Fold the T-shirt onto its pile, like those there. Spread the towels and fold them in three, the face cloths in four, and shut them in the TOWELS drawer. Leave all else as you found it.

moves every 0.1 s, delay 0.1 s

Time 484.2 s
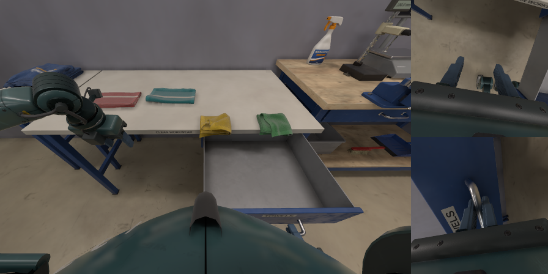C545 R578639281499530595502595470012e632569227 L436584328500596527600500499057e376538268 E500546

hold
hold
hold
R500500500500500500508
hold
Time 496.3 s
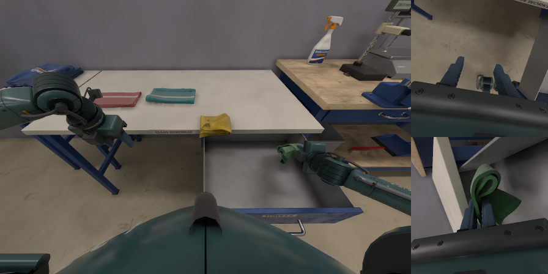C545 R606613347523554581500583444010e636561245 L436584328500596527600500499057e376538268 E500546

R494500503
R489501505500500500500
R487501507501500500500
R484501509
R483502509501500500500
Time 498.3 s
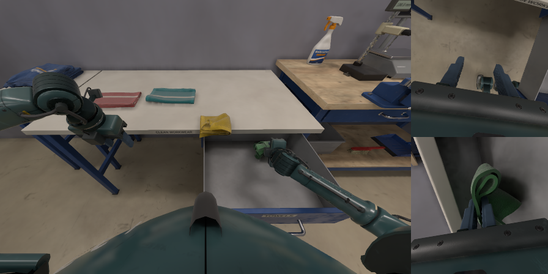C545 R584624360523553582501584446010e618588257 L436584328500596527600500499057e376538268 E500546

R515512493e509491494
R514513492498500500500
R515513491497500500500
R515512492497500500500
R515512492497500500500
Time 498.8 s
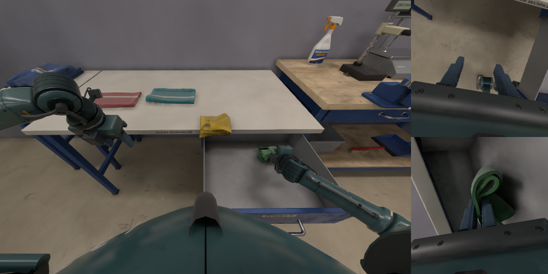C545 R592631356523556580501582443010e623584253 L436584328500596527600500499057e376538268 E500546

R515512491
R515512491497500500500
R515512491497500500500
R515511491497500500500
R514510492497500500500
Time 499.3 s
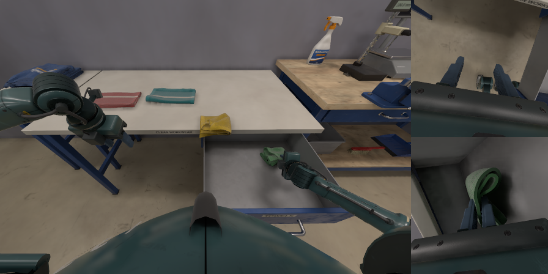C545 R600638352523559577501579439010e626581249 L436584328500596527600500499057e376538268 E500546

R513509493497501500500
R510507494497500500500
R507505495
R504502497
hold
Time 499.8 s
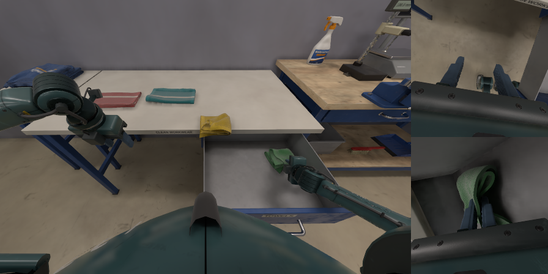C545 R606642348523562575501577436010e628578247 L436584328500596527600500499057e376538268 E500546

hold
hold
hold
R500502501497501500510
R500503501495501500512
R499501502
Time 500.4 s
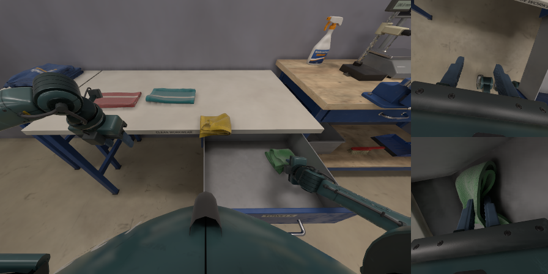C545 R607642348524564573500575434022e628578248 L436584328500596527600500499057e376538268 E500546

R500498503498500499512
R500495504
R500494503498500500505
R499493496498500500500
R498495487497500500500
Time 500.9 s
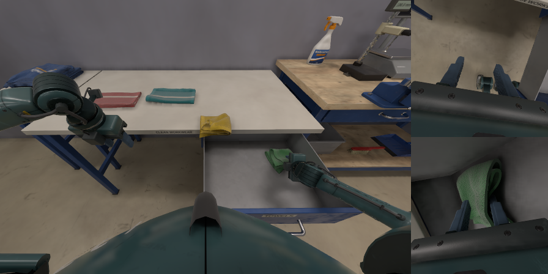C545 R606640349524567570501572431036e628577250 L436584328500596527600500499057e376538268 E500546

R496497483497500500500
R497496483497500500500
R497495483497500500500
R497494484497500500503
R496494485
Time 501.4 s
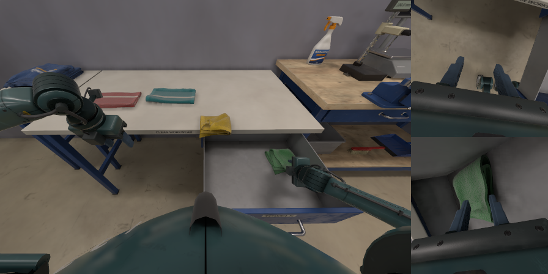C545 R605638340524570567501569427036e632572247 L436584328500596527600500499057e376538268 E500546

R495493486498500500500
R495490488498500500500
R494487491499500500503
R494486494
R493485495500499501500
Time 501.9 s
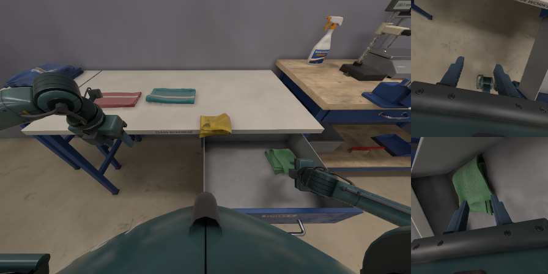C545 R602632334524572565501567426042e634566245 L436584328500596527600500499057e376538268 E500546

R493484497501499501500
R494485498501500500504
R495486499501500500500
R495486499502499501500
R496489499
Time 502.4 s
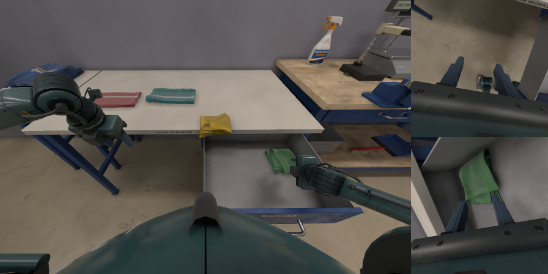C545 R599624333523571566500568427046e636562245 L436584328500596527600500499057e376538268 E500546

R497493500501500500500
hold
hold
R500499500
hold
R499499500
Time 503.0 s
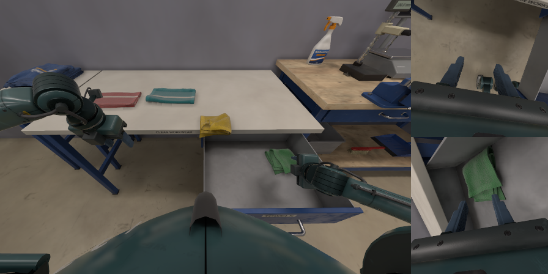C545 R598621333523570567500569428046e636561245 L436584328500596527600500499057e376538268 E500546

R496494501501499501500
R492487502502499501504
R486479503502499501500
R480474504503498502503
R473472506504497502500
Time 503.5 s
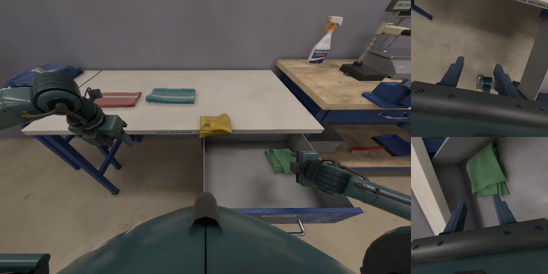C545 R594616333521569569500571429050e636560246 L436584328500596527600500499057e376538268 E500546

R467473507505497502503
R462478507505497503500
R459483506505496504503
R457486506505496503500
R457489506505496503504
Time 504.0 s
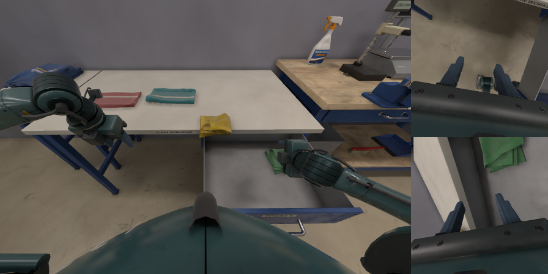C545 R576603337513564576500576435059e631572252 L436584328500596527600500499057e376538268 E500546

R455491507505496503500
R456493507505496503503
R456496508506496503500
R455498509506496503503
R456499511506496503500
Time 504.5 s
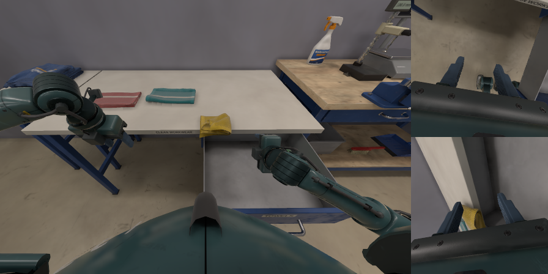C545 R552599340504557582501582443066e615589264 L436584328500596527600500499057e376538268 E500546

R457500513506495503504
R457500515506495503500e472511517
R458500516506495503500e473509516
R462501516506496503500e474508513
R466502514506496503503
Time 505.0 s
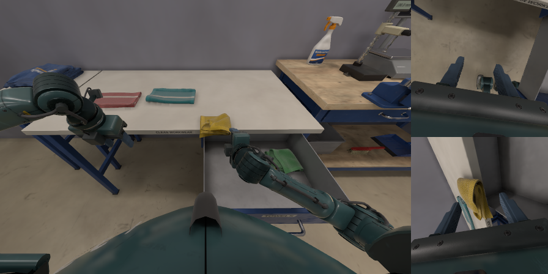C545 R529599348494547588501588453073e598597273 L436584328500596527600500499057e376538268 E500546

R474501512505497502500
R482501509503498501500
R490500505
R497500501
R500500499500499500500
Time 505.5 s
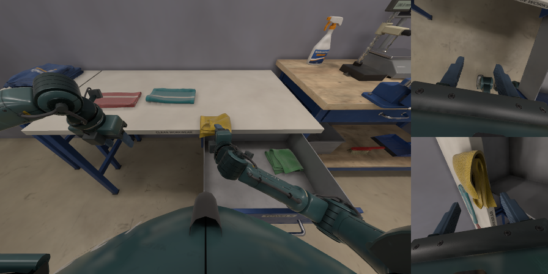C545 R516599353489541591500591459076e589600277 L436584328500596527600500499057e376538268 E500546

hold
hold
R500502504
R500503509
R499505514
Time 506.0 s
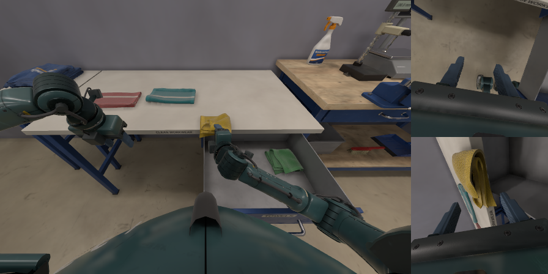C545 R516600354488541591501591459076e589599277 L436584328500596527600500499057e376538268 E500546

R498506517
R497507519
R498508521500501501500
R498508521
R498507518501500500500
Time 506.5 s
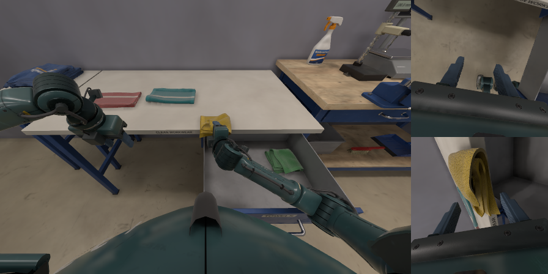C545 R515603363489541591500591459076e586599280 L436584328500596527600500499057e376538268 E500546

R499505514
R499503510500500500500
R499501505
hold
hold
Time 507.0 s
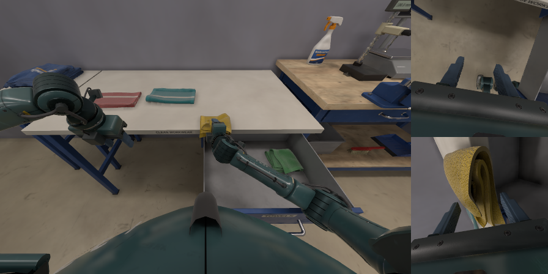C545 R514606370489540591500591460076e584598283 L436584328500596527600500499057e376538268 E500546

R500501500500500500479
hold
hold
hold
hold
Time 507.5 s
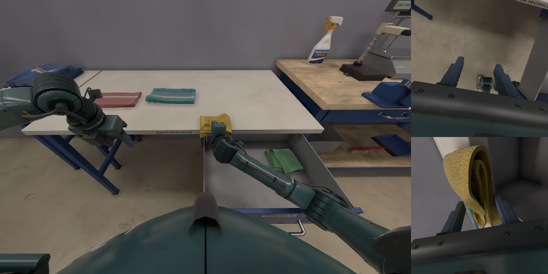C545 R514606370489540591500591460055e584598283 L436584328500596527600500499057e376538268 E500546

hold
R500500500500500500490
R500500500500500500490
R500500500500500500490
R500500500500500500490
R500500500500500500490
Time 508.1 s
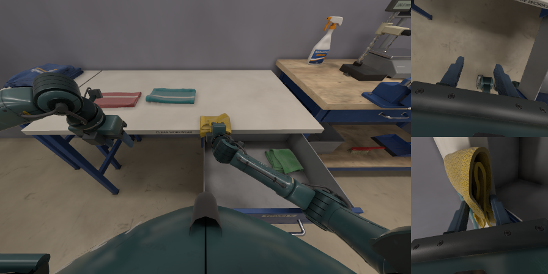C545 R514606370489540591500591460039e584598283 L436584328500596527600500499057e376538268 E500546

R500500500500500500496
R500500500500500500503
hold
R500500500500500500490
R500500500500500500490
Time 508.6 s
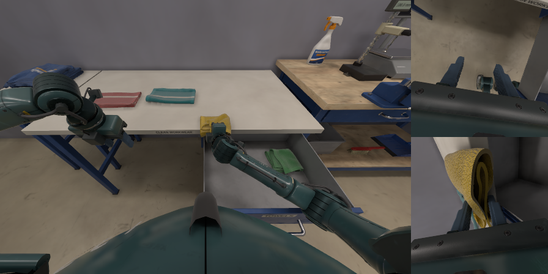C545 R514606370489540591500592460032e584598283 L436584328500596527600500499057e376538268 E500546

R500500500500500500490
R500500500500500500490
R500500500500500500491
R500500500500500500492
R500500499500500500493
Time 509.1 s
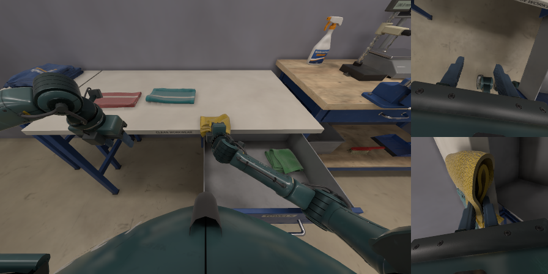C545 R514606370489540591500592460015e584598283 L436584328500596527600500499057e376538268 E500546

R500501499500500500493
R500501500500500500493
R500501500500500500494
hold
hold
hold
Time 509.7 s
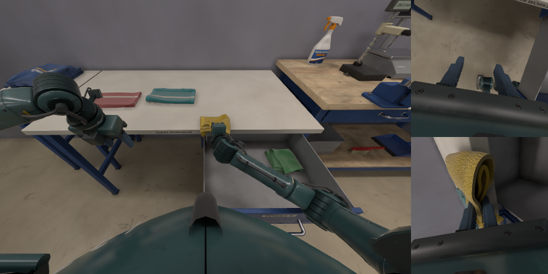C545 R514606370489540591500591460013e584598283 L436584328500596527600500499057e376538268 E500546

hold
R501494500498500500500
R503487500495500500500
R505479500492501500500
R507472500490501499500
R509471499486501499500
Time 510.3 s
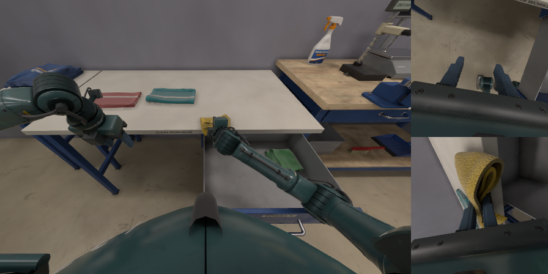C545 R516599370490548587500588452013e584595286 L436584328500596527600500499057e376538268 E500546

R513471497484501498500
R516474493483501498500
R518477490483502497500
R521480487482502497500
R523482485482502497500
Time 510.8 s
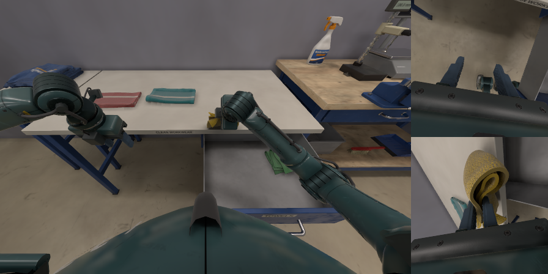C545 R524585367494572570501570428013e583586296 L436584328500596527600500499057e376538268 E500546

R523486483482502497500e505480513
R524490482482502497500e512476512
R524494483481502498500e516477509
R524498483481501499500e519478505
R522500482482500499500e523475503
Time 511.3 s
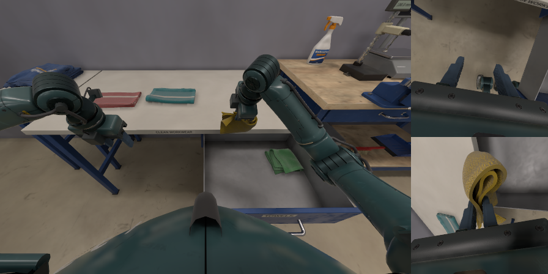C545 R536579357499590543500543410013e588575302 L436584328500596527600500499057e376538268 E500546

R522501481482500499500e526472501
R522502481481500500500e525472499
R523503481481500500500e524476496
R523504480481499500500e522478495
R522505479481500500500e519481494
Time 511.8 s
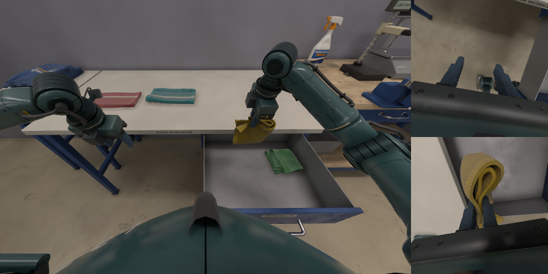C545 R549580348500599512501512401013e601561302 L436584328500596527600500499057e376538268 E500546

R521506480483500500500e517484493
R518507482485500500500e514488493
R514507486488500500500e511491494
R510506489491500500500e507495496
R506504494494500500500e503499498
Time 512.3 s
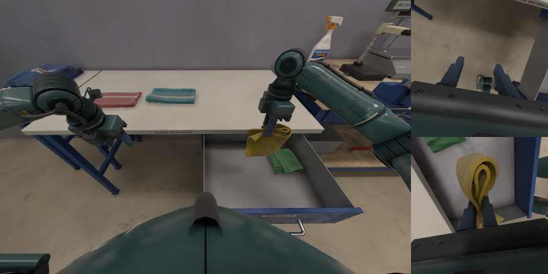C545 R558583338500599486500486401013e610554298 L436584328500596527600500499057e376538268 E500546

hold
hold
hold
hold
hold
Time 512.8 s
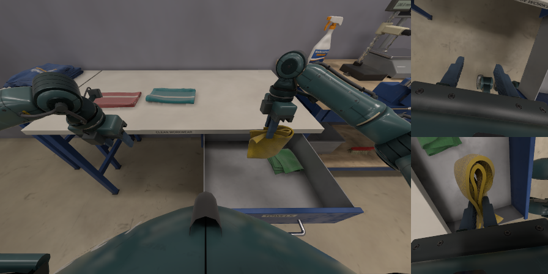C545 R559584337500599483500483401013e611553297 L436584328500596527600500499057e376538268 E500546

R499500500
hold
hold
hold
hold
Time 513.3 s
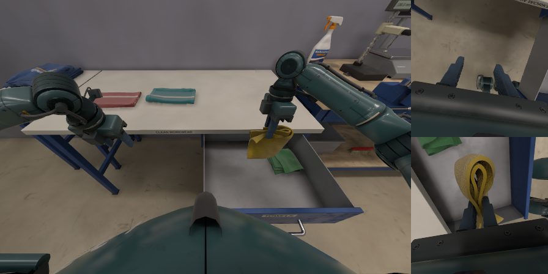C545 R559584337500599483500483401013e611553297 L436584328500596527600500499057e376538268 E500546

hold
hold
R498498504501500500500
R496495509504500500500e499491503
R494491514507500500500e501483503
R493488519510500500500e501481503
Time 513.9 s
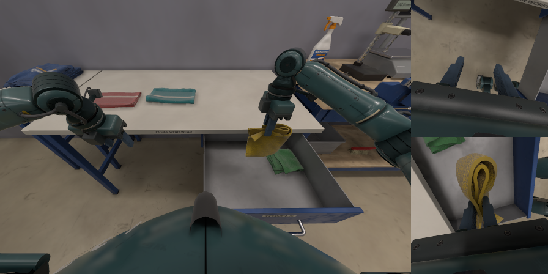C545 R558583340500599487500487401013e610552298 L436584328500596527600500499057e376538268 E500546

R491487524512500500500e499479504
R490487527513500500500e497477505
R490488528514499500500e495485505
R491490529514499500500e494492505
R491492530513500500500
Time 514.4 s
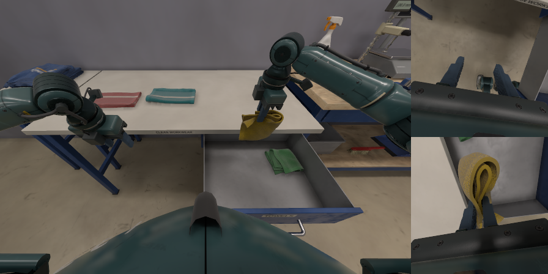C545 R553576354500600510501510400013e609542301 L436584328500596527600500499057e376538268 E500546

R491494531512500500500
R492497531511500501500
R493500530510500501500
R493501530508500500500
R493501530507500500500
